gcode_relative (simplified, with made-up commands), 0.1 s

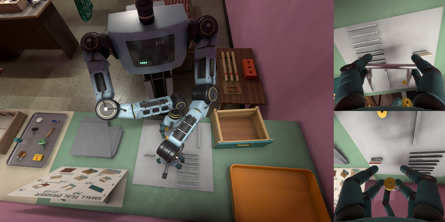R 389 8 171, 37 -32 -87, 39 90 -17, 45, tips 18 -31 131, 19 30 131, -19 20 134, -19 -18 134. L 527 0 161, -1 0 -100, -41 -91 0, 82, tips 19 54 132, 19 -44 134, -19 -60 131, -19 60 130. Base. Camera 663 10 947, -48 1 -88, 14 99 -6

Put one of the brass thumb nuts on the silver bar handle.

T1 G91 G1 X0.0 Y0.0 Z0.0 A0.0 B0.0 C0.0 S44.4
T2 G91 G1 X0.0 Y0.0 Z0.0 A0.0 B0.0 C0.0 S82.8
M100 (base) 9.0 27.7 1.9
